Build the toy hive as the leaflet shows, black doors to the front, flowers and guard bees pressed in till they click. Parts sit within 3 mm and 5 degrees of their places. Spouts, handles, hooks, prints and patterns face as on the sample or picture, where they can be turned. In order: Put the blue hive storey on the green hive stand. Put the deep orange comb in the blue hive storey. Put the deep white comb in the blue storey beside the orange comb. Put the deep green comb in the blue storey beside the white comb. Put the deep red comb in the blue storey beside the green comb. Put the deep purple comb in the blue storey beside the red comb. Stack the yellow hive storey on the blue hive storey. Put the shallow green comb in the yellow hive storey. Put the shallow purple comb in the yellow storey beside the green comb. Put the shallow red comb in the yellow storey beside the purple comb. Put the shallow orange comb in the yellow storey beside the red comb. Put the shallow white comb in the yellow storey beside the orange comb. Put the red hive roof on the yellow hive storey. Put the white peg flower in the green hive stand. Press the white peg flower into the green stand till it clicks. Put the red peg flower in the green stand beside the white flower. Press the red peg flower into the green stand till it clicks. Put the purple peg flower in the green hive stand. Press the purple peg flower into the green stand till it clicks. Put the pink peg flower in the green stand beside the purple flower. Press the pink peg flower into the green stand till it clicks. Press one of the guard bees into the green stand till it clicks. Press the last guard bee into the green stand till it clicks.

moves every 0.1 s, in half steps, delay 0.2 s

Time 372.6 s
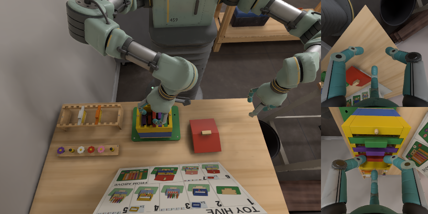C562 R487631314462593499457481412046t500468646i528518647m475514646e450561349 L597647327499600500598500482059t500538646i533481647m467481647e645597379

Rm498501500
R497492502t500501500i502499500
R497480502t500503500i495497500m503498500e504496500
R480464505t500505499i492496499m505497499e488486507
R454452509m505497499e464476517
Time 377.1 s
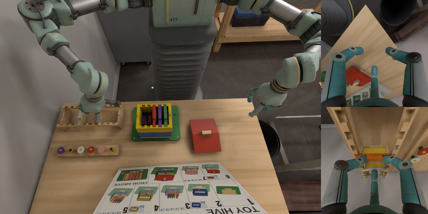C562 R421651325462593499455481413039t500472647i525515648m478513647e399573375 L597647327500600500598500482059t500538646i533481647m467481647e645597379

Rt500506499
hold
hold
R498496501m501500500
R498484501
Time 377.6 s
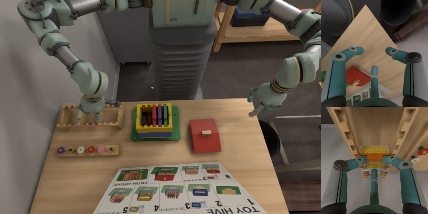C562 R421651325462592499455481413036t500472646i524515647m481511645e399573375 L597647327500600500598500482059t500538646i533481647m467481647e645597379

R498468501
R501438502t500504499i494494498m499501500
R510410501i495494498
R536396497i497493498
R563396492
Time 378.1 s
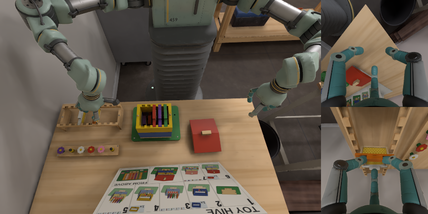C562 R421646325462592499455481413036t500472646i523516647m481511645e399571376 L597647327500600500598500482059t500538646i533481647m467481647e645597379

R590408486
R605416481
R614426480
R619432480
R623442480
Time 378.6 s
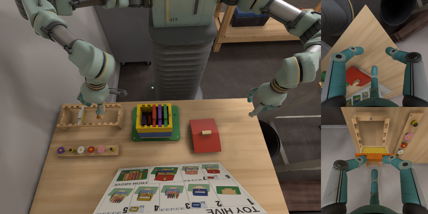C562 R435627322462592499455481413037t500471647i524515647m480511645e407560372 L597647327500600500598500482059t500538646i533481647m467481647e645597379

R628454479
R632468479e607488441
R634482478
R629492478
R620496479
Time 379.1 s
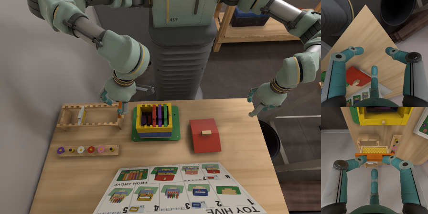C562 R460618318462592499455481413037t500471647i524515647m480511645e425552362 L597647327500600500598500482059t500538646i533481647m467481647e645597379

R596498485
R569498491
R540498497
hold
hold
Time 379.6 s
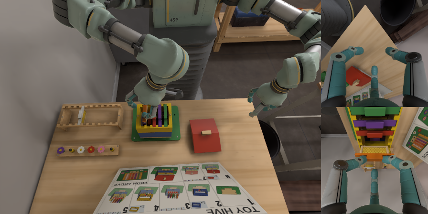C562 R480617314462592499455481413037t500471647i524515647m480511645e444552354 L597647327499600500598500482059t500538646i533481647m467481647e645597379

hold
hold
hold
R497498502
R495498503
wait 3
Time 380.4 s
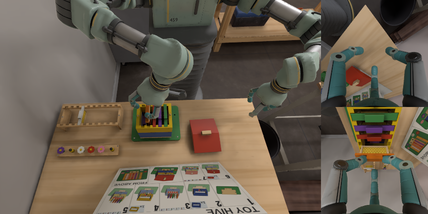C562 R482617314462592499455481413037t500471647i524515647m480511645e446552353 L597647327499600500598500482059t500538646i533481647m467481647e645597379

hold
R497512502
R497526502500498500500
R498544504
R499552503497496499500
R499550503493498500500
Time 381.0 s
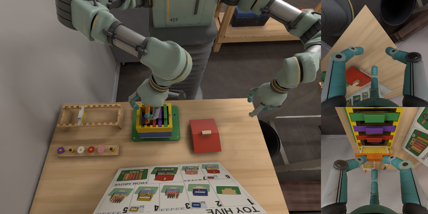C562 R482620314462592499455481413037t500471647i524515647m480511645e446553353 L597647327499600500598500482059t500538646i533481647m467481647e645597379

R499540503490498499500
R499526503
R498516504
R498508504497500499500
R497504507
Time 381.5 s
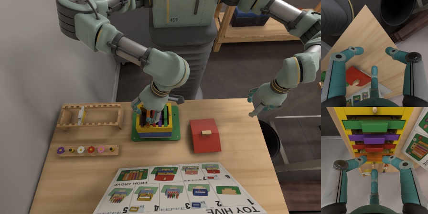C562 R482628314462592495457478413037t500471647i524515647m480511645e444559351 L597647327499600500598500482059t500538646i533481647m467481647e645597379

R499502505500500500500
R499502505503500501500
R499502503504500500500
R499502503504500500500
R498502501504500500500
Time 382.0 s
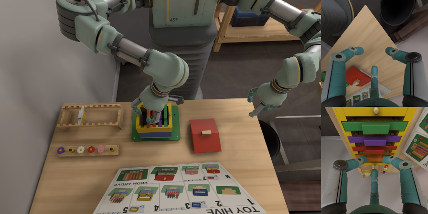C562 R482630314462592495457477413037t500471647i524515647m480511645e444560351 L597647327499600500598500482059t500538646i533481647m467481647e645597379

R498502501504500500500
R498502501504500500500
R498502501504500500500
hold
hold
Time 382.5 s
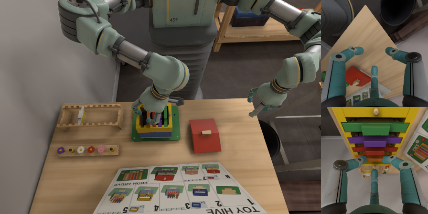C562 R482631314462592498457480412037t500472647i524515647m480511645e445560351 L597647327499600500598500482059t500538646i533481647m467481647e645597379

hold
Rt500503499i497495498
Rt500501500i499498500
Rt500499500i501500500m499500500
Rt500497500i502501500m498501500
Rt500496500i503501500m497502500
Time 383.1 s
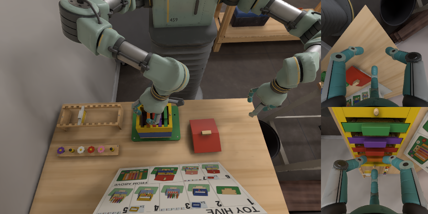C562 R482631314462593499457481412037t500472647i524516647m480511645e445561350 L597647327499600500598500482059t500538646i533481647m467481647e645597379

Rt500495500i504502500m496503500
Rt500493500i506502500m493504501
Rt500493501i507502500m493504502
Rt500493501i507501500
Rt500494501m496502501
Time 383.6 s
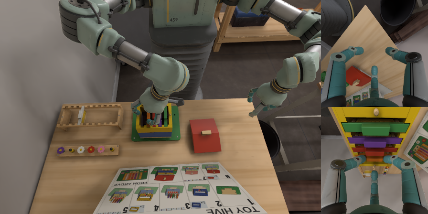C562 R482631314462593499457481412047t500467646i527518647m475515645e445561350 L597647327499600500598500482059t500538646i533481647m467481647e645597379

R497498502
R497486502
R490472503t500500501i502499500e499492503
R466458506t500504499i496497499m504498499e477484512
R434454511t500506498i493496498m506497498
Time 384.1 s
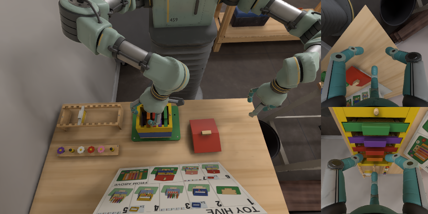C562 R482630314462593499457481412058t500461647i533518647m470517647e445560350 L597647327499600500598500482059t500538646i533481647m467481647e645597379

R400464516t500503499i498500500m499500500
R376480519
R363500521t500499501m496502501
R361514521
R362528522
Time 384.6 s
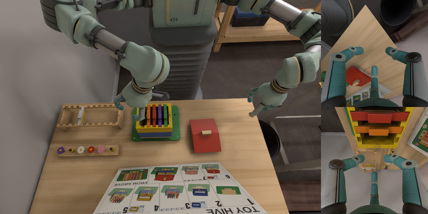C562 R466624316462593499457481412052t500465646i529517646m471517646e434556356 L597647327499600500598500482059t500538646i533481647m467481647e645597379

R366536522
R366542522
R368544521500502500500
R368546521e420542557
R368548521
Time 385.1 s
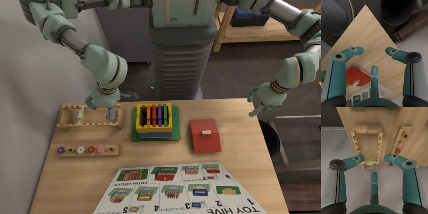C562 R442629319462593499457481412054t500465647i530517646m470517646e414559367 L597647327499600500598500482059t500538646i533481647m467481647e645597379

R368548521
R369546523
R380546521
R395548519
R425544515
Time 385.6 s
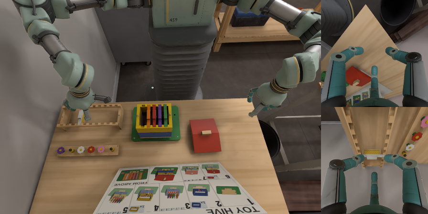C562 R416639322463593499456481412054t500465647i530517646m470517646e398567379 L597647327500600500598500482059t500538646i533481647m467481647e645597379

R456538508
R481526504
hold
hold
hold
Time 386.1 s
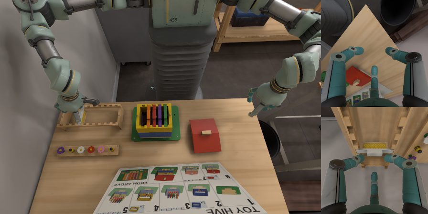C562 R401648324463593499456481412054t500465647i530517646m470517646e392573385 L597647327500600500598500482059t500538646i533481647m467481647e645597379

hold
hold
hold
R504496502
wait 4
R501502502
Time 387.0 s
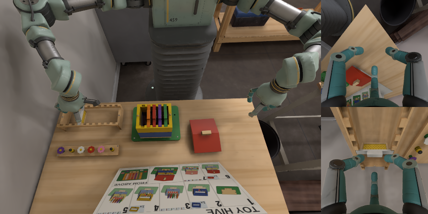C562 R401648324462593499456481412054t500465647i530517646m470517646e392573385 L597647327500600500598500482059t500538646i533481647m467481647e645597379

R501508502
R501514502
R501516502
hold
hold
hold
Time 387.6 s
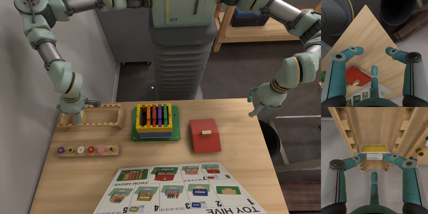C562 R402650324462593499456481412054t500465647i530517646m470517646e392574384 L597647327500600500598500482059t500538646i533481647m467481647e645597379

R499500503t500504500i497498500m503498500
Rt500512500i490494500m510494500
hold
Ri493496500m507496500
Rt500501499i497498498m501500499
Rt500501498i496496497m500500498
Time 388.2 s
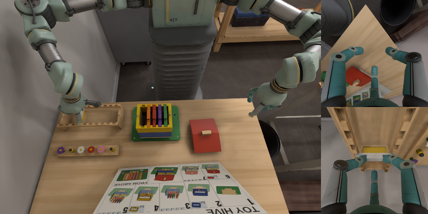C562 R402651324463593499456481412040t500472647i525515647m477513647e392574384 L597647327500600500598500482059t500538646i533481647m467481647e645597379

hold
Rt500506499i493494498m503498499
Rt500506499i493495498
hold
R499496503
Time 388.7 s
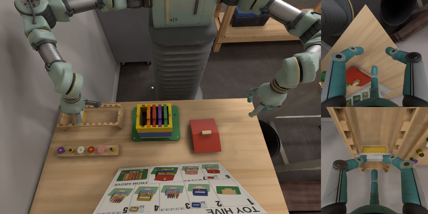C562 R402651324463593499456481412038t500471646i525515646m479512645e392575384 L597647327500600500598500482059t500538646i533481647m467481647e645597379

R501486502
R501468502
R503436501
R512410500
R540402497i495493498
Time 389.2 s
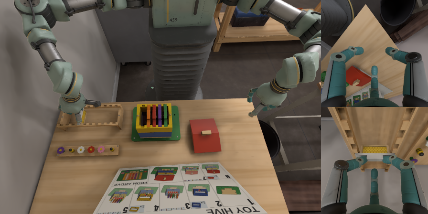C562 R402651324462593499456481412036t500472647i525516647m481510645e392574385 L597647327500600500598500482059t500538646i533481647m467481647e645597379

R575410492
R604426487
R621438484
R628446484
R631450485
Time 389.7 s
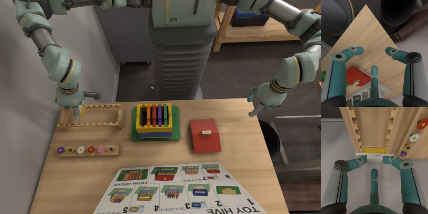C562 R410634323463593499456481412036t500472647i524516647m482510645e396565383 L597647327500600500598500482059t500538646i533481647m467481647e645597379

R631450485
R631452485
R632454484i496492498e589476435
R632460484
R634468482
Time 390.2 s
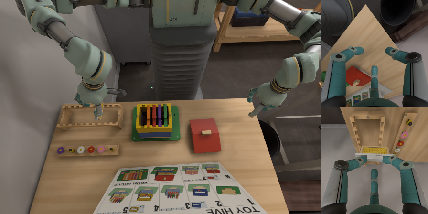C562 R433625320462593499456481412036t500472647i524516647m482510645e410557371 L597647327500600500598500482059t500538646i533481647m467481647e645597379

R634476482
R632484484
R623490484
R598494488
R570496493
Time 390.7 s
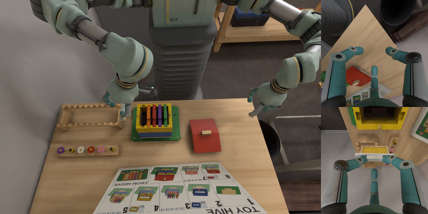C562 R460618316462593499456481412036t500472647i525515647m482510645e430553359 L597647327500600500598500482059t500538646i533481647m467481647e645597379

R538498498
hold
R504498502
hold
hold
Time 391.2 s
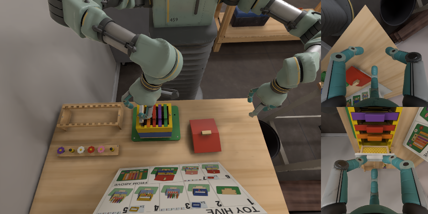C562 R476617314462592499456481412036t500472647i525515647m482510645e442552354 L597647327499600500598500482059t500538646i533481647m467481647e645597379

hold
hold
R497498502
R495498503
hold
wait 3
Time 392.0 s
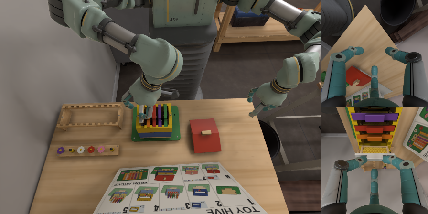C562 R477617314462593499456481412036t500472647i525515647m482510645e441552355 L597647327499600500598500482059t500538646i533481647m467481647e645597379

R498512501
R497526502
R497544502
R497552502496500500500
R499550503493500500500
R500542504491500501500
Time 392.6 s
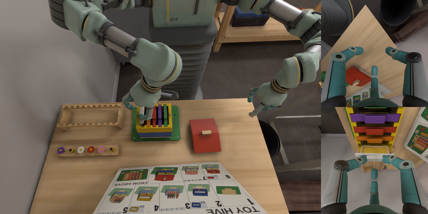C562 R476621314462593499456481412036t500472647i525515647m482510645e441554354 L597647327499600500598500482059t500538646i533481647m467481647e645597379

R500526504493500500500
R498516504
R498508504e498514497
R497504507e498514497
R499502505
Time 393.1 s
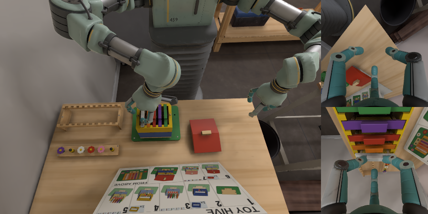C562 R476629314462592495456477413036t500472647i525515647m482510645e440559352 L597647327499600500598500482059t500538646i533481647m467481647e645597379

R498500504503500501500
R499500503
R499502503504500500500
R498502501504500500500
R498502501504500500500
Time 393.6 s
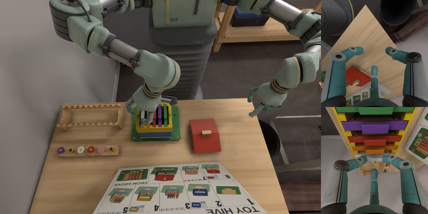C562 R476630314462592496456478413036t500472647i525515647m482510645e439561352 L597647327499600500598500482059t500538646i533481647m467481647e645597379

R498502501504500500500
R498502501504500500500
hold
hold
hold
